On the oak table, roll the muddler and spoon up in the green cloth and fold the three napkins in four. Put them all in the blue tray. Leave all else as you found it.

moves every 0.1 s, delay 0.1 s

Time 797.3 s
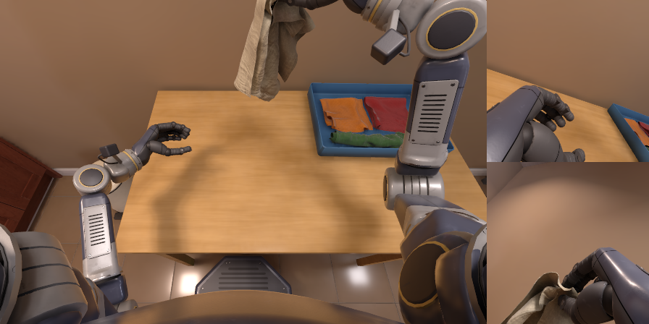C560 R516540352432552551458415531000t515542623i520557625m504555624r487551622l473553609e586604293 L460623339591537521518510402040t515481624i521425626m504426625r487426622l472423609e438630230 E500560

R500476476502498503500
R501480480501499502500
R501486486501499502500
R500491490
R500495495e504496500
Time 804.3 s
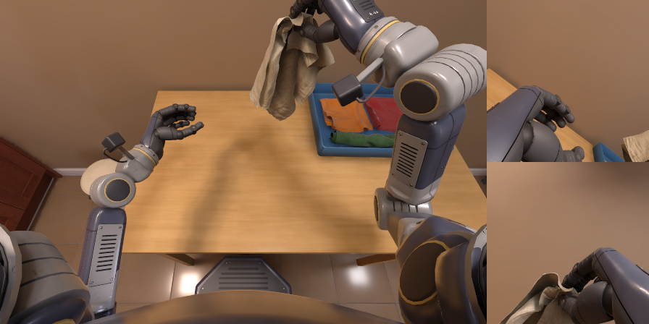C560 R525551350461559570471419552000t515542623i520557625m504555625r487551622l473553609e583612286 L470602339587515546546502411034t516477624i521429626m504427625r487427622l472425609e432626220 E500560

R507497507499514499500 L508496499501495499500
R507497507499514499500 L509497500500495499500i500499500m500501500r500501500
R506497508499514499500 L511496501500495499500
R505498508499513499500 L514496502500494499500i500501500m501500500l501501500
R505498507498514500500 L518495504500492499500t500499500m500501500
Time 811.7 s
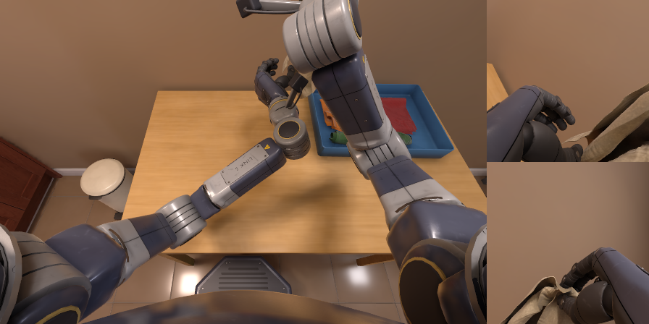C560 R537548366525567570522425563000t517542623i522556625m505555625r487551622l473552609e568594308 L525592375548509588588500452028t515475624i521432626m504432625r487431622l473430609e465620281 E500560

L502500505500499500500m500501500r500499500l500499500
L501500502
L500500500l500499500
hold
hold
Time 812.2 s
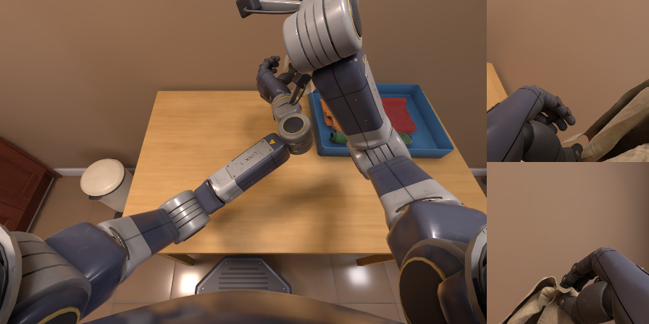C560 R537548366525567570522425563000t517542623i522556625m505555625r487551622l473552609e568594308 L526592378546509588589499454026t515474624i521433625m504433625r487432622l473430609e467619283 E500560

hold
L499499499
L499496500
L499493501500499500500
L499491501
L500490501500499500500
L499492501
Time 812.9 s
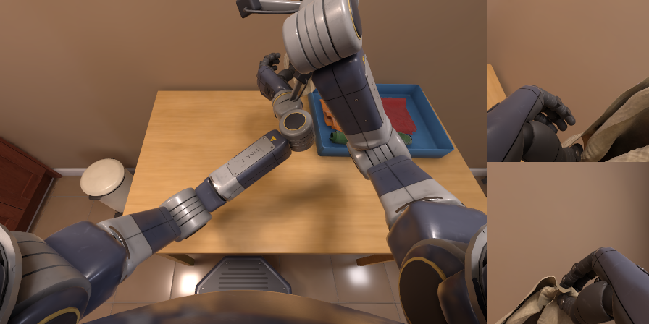C560 R537548366525567570522425563000t517542623i522556625m505555625r487551622l473552609e568594308 L526590379546509589589499454026t515474624i521433625m504433625r487432622l472430609e468618284 E500560

L499496501501499500500
L499501502
L500506502500499500500
L499508501
L499509500500499500500
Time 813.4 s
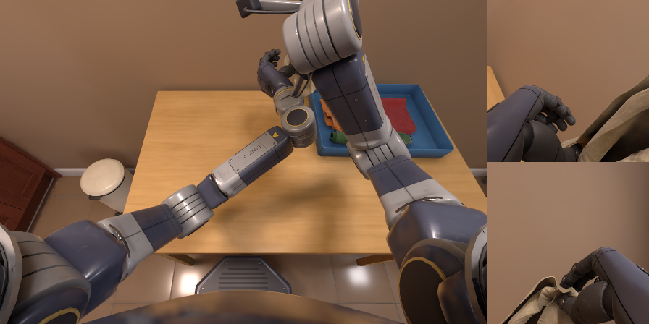C560 R537548366525567570522425563000t517542623i522556625m505555625r487551622l473552609e568594308 L526590380544509589590500456026t515474624i521433625m504433625r487432622l472430609e469617285 E500560

L500508500
L500505500
hold
L499500499
hold
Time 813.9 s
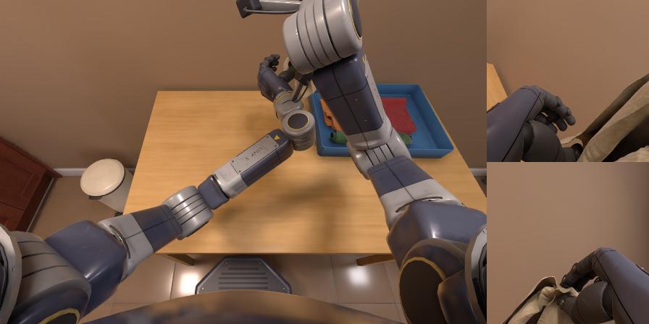C560 R537548366525567570522426563000t517542623i522556625m505555625r487551622l473552609e568594308 L527593381543509590590500457026t515474624i521433625m504433625r487432622l472430609e469617285 E500560

hold
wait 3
Lt500499500i500501500r500504500l500504500
L500499498t500494499i500503499m500501500r500507500l500506500
Lt500497500i500504500m500503500r500503500l500503500
L501499498t500493498i500504499m500502499r500504500l500504500
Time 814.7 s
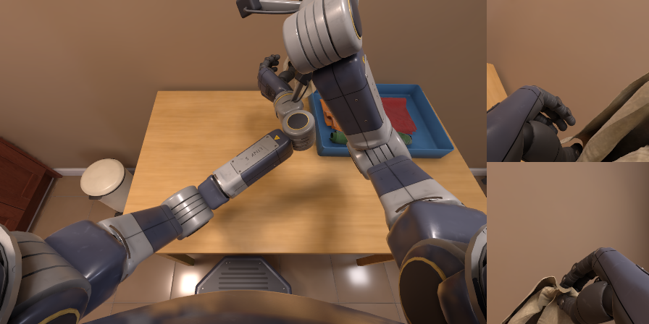C560 R537548366525567570522426563000t517542623i522556625m505555625r487551622l473552609e568594308 L527593381543509590590500457024t515473624i521434625m504433625r487435622l472433609e469617285 E500560

Lt501486496i500508498m500504499l500503500
L500499499t500501500i499500500m499500500r500503500
Lt500495499i500503500m500502500r500502500l500502500
Lt499506503i500498502m500502501r500499500l500499500
Lt500497500i500501500m500501500r500501500l500501500
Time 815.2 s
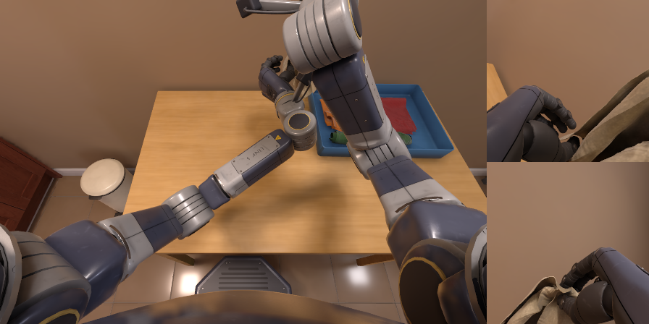C560 R537548366525567570522426563000t517542623i522556625m505555625r487551622l473552609e568594308 L527593381543509590590500457013t516465623i521439625m504436625r487439622l472438609e469617285 E500560

Lt501487496i500507498m500504499r500503500l500503500
Lt500502501i500499500m500501500r500499500l500499500
Li500498501
Lt499510503
hold
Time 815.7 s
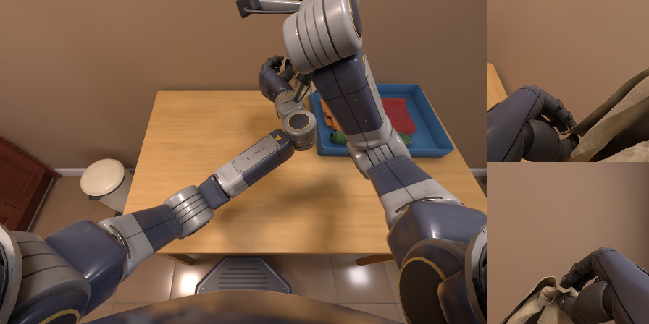C560 R537548366525567570522425563000t517542623i522556625m505555625r487551622l473552609e568594308 L527593381543509590590500457009t515463624i521440625m504439625r487439622l472437609e469617285 E500560

hold
Lt500494500i500506500m500505500r500506500l500506500
hold
Lt500494500i500506500m500505500r500506500l500506500
Lt500495500i500506500m500505500r500506500l501506500
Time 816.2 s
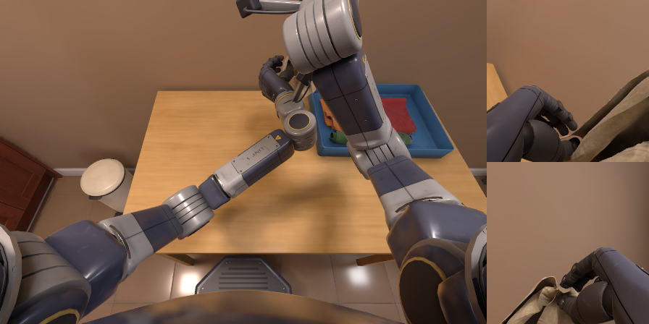C560 R537548366525567570522425563000t517542623i522556625m505555625r487551622l473552609e568594308 L527593381543509590590500457006t515464625i521443626m504442625r487442622l472441610e469617285 E500560

Lt500495500i500506500m500505500r500506500l500506500
Lt500494500i500507499m500505500r500506500l500506500
Lt500494500i500507498m500505500r500506499l500505500
Lt500493499m500505500
Lt501491497i499507498m500502499
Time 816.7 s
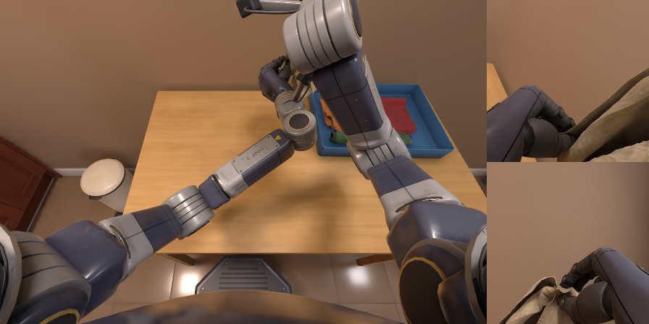C560 R537548366525567570522426563000t517542623i522556625m505555625r487551622l473552609e568594308 L527593381543509590590500457000t515460626i521448626m504449626r487451622l472449610e469617285 E500560

Lt502478492i498513495m500505497
Lt504468487i497518492m501507496
Lt505466485i498520491m501508496
hold
Li496519491
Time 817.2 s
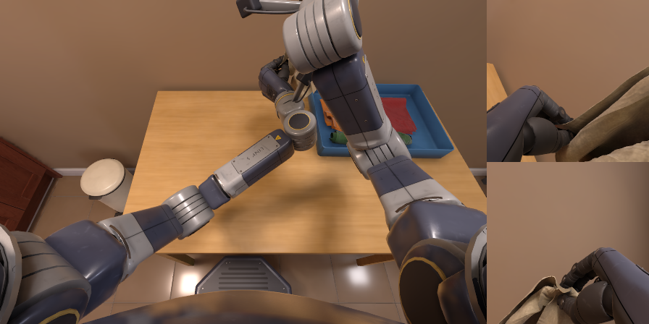C560 R537548366525567570522426563000t517542623i522556625m505555625r487551622l473552609e568594308 L527593381543509590590500457000t514455625i523449626m505452625r487453621l472451610e469617285 E500560

hold
hold
hold
hold
hold
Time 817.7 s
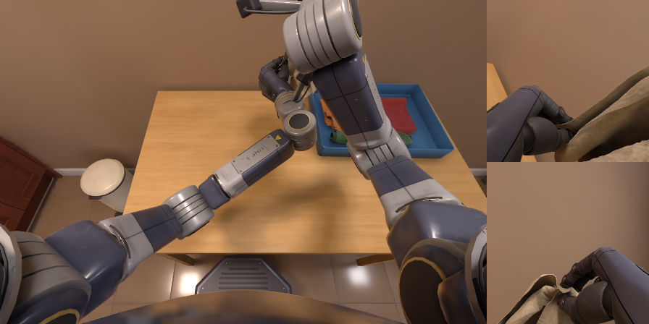C560 R537548366525567570522426563000t517542623i522556625m505555625r487551622l473552609e568594308 L527593381543509590590500457000t514454625i522449626m505452625r487453621l472451610e469617285 E500560

hold
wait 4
R499499498500498500500 L496498497500501501500
R500499498500497500500 L493498496499503502500
R501500498499495500500 L490498494498505503500
R500500497499494500500 L488497493498506503500
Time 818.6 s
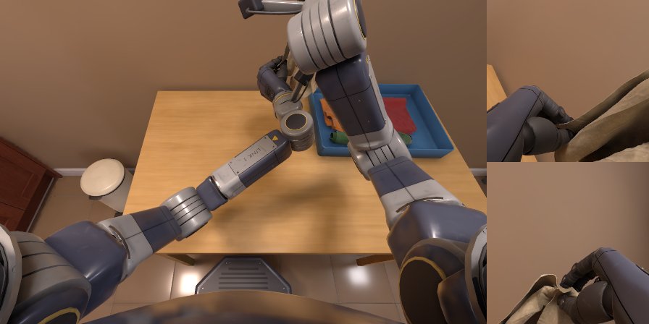C560 R538548366523567571521426563000t517542623i522556625m505555625r487551622l473552609e568594308 L526593380545510589589501455000t514454625i522448626m505452625r487453621l472451610e467618284 E500560

R500500497499493500500 L487496492498507504500
R501500497499492500500 L486495492498508505500
R501500496499491500500 L485495492498509506500
R502500496499491500500 L484494491497509506500
R502500496499491501500 L484494491497510506500
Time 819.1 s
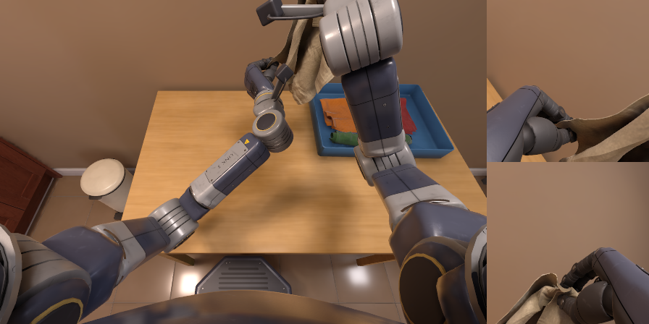C560 R538549365513569572511427568000t517542623i522556625m505555625r487551622l473552609e572597305 L519592376556518581581506442000t514454625i522448626m504452625r487453621l472451610e459623279 E500560

R501500496499491501500e511504493 L485494491498510507500
R501501496498492500500 L486493491499510507500
R502501496498492500500 L488493491499510507500
R502501496498492500500 L489492491498509507500
R503500496499492500500 L490491492498510507500
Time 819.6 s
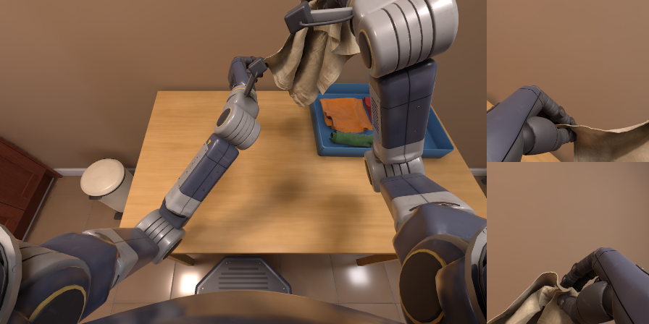C560 R539550363500571571500429571000t516542623i522556625m505555625r487551622l473552609e577599302 L512589371567530568568513428000t514453624i522448626m504452625r487453621l472451610e452626274 E500560

R503500496499491501500 L490489492499511508500
R503501495498491502500 L490488492499511509500
R504502494497491502500 L491486491499511509500
R505502494497491502500 L491485491500511509500
R504502494497490503500 L491484491501512510500
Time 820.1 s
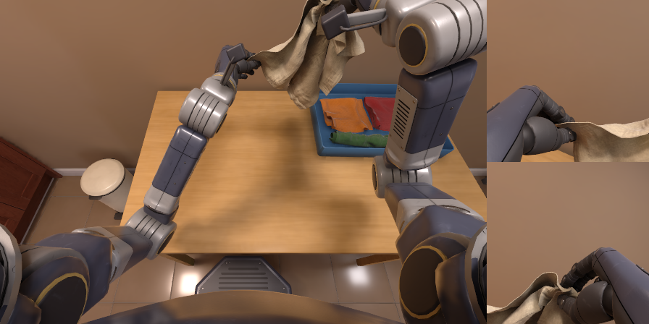C560 R540551361487573567490432572000t516542623i522556626m505555625r487551622l473552609e581602298 L507583366574542553549520415000t514453624i522448626m504452625r487453621l472451610e447625277 E500560

R504502494497490503500 L491484491501512510500
R504502494497490502500 L492484492501511510500
R504502494496490502500 L493483492501511509500
R503502494496491503500 L493483491502511509500
R502502493496491503500 L493483491503511509500
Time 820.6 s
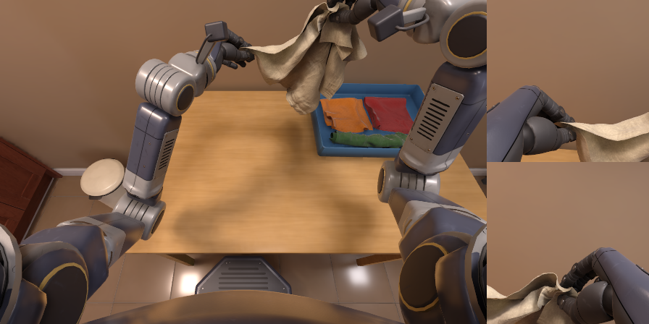C560 R542552358471576558479436574000t516542623i522556626m505555625r487551622l473552609e584603295 L503575362574555537525529408000t514452624i522448626m504451625r487453621l472451610e441620286 E500560

R501502493496491502500 L493484491503510509500
R501502493496492501500 L494484491503509508500
R500503493496492501500 L494483491504509508500
R499503492495491502500 L494482491505510509500
R498503492495490502500 L494480490506510509500
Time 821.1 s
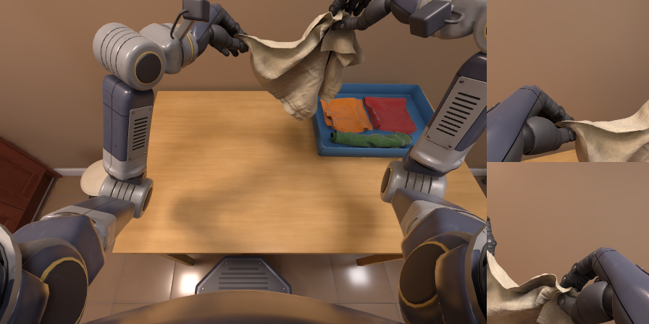C560 R543554355459579546469440574000t516542623i522556626m505555625r487551622l473552609e586603294 L500567357570566528501537407000t514452624i522448626m504451625r487453621l472451610e435612294 E500560

R497503491495490501500 L494479490507509509500
R497503491494491501500 L495480490507509508500
R496504491494492501500 L495481490506509507500e488481512
R496504492494492501500 L495481491507508507500
R496503493495492500500 L495483491507507506500
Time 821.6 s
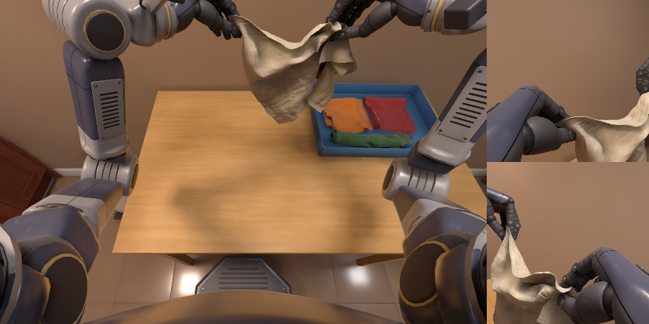C560 R541556350450582530457447573000t516542623i522556626m505555625r487551622l473552609e586602294 L497556352563574524478547414000t514452624i522448626m504451625r487453621l472451610e429602302 E500560

R497502493496494500500 L496485492506505504500
R497502494496495500500 L497487494505504503500
R498501495497496500500 L498491495503504503500
R499500497 L499495496502502502500
R499500498500499500500 L499497498
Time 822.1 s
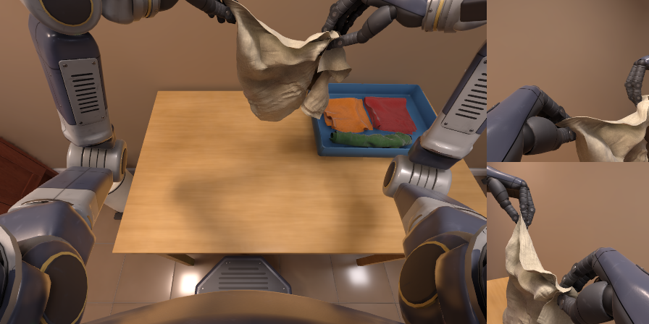C560 R540558347447583517449453572000t516542623i522556626m505555625r487551622l473552609e586601296 L495549349559577526466553422000t514452624i522448626m504451625r487453621l472451610e426595306 E500560

R499500498
hold
hold
hold
hold
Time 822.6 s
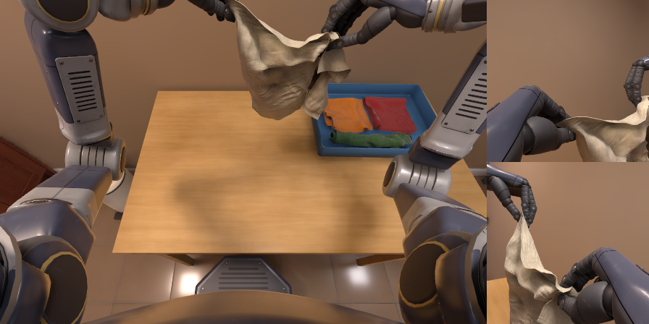C560 R539558346447583516449453572000t516542623i522556626m505555625r487551622l473552609e586601296 L495548348559577526465553423000t514452624i522448626m504451625r487453621l472451610e426595306 E500560

hold
hold
hold
hold
hold
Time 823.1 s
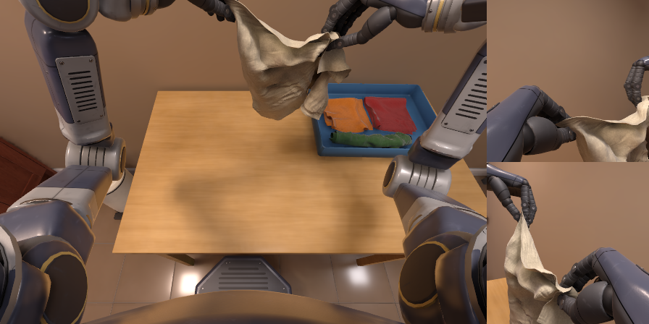C560 R539558346447583516449453572000t516542623i522556626m505555625r487551622l473552609e586601295 L495548348559577526465553423000t514452624i522448626m504451625r487453621l472451610e426595306 E500560

hold
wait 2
R499499498499500500500t502522490i498485494
Rt501512495i498491496m499498498r500503500l499504500 L499498498
R500499499t499499500i499499499m499503500r500508500l499506500
R500499499499500500500t499492502i500503500m499505501r501508499l500507500 L500498499
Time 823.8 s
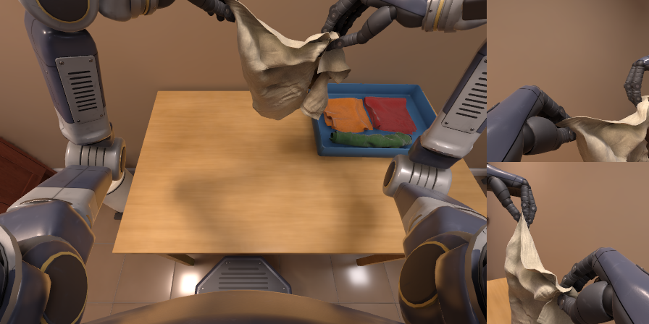C560 R539558346447583516449454572000t516542623i521556626m505555625r487551622l473553609e586601296 L495548348559577526465553423000t514452624i522448626m504451625r487453621l472451610e426595306 E500560

Rt500487502i500507500m500507501r501509499l501508500 L500498499
R500500499499499499500i500506500m500504500r500505500l500506500 L500497499
R500500499498499499500t500492500i500507500m500506500r500507500l500508500 L499497498
R500499499498500500500t500498500i500503500m500503500r500504500l500505500 L499497498
R500499499498500500500t500496500i500505500m500506500r500506500l500507500
